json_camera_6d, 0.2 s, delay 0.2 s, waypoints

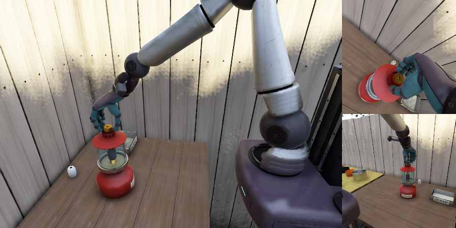R -214 45 703, 1 89 46, -100 -1 4, 38, tips 15 20 124, 21 74 125, 4 74 125, -12 74 122, -28 76 110. Base. Camera 1457, 1 -89 -46
{"arm": {"position": [-0.214, 0.045, 0.703], "rotation": [-0.043, 0.457, -0.888, -0.999, -0.014, 0.041], "gripper": 0.038, "thumb": [0.015, 0.020, 0.124], "index": [0.021, 0.074, 0.125], "middle": [0.004, 0.074, 0.125], "ring": [-0.012, 0.074, 0.122], "little": [-0.028, 0.076, 0.110]}, "base": [0.000, 0.000, 0.000]}

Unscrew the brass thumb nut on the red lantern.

{"arm": {"position": [-0.215, 0.043, 0.703], "rotation": [-0.570, 0.375, -0.731, -0.822, -0.268, 0.503], "gripper": 0.038, "thumb": [0.016, 0.019, 0.124], "index": [0.021, 0.073, 0.125], "middle": [0.003, 0.074, 0.125], "ring": [-0.012, 0.074, 0.122], "little": [-0.028, 0.076, 0.110]}, "base": [-0.001, 0.000, 0.000]}
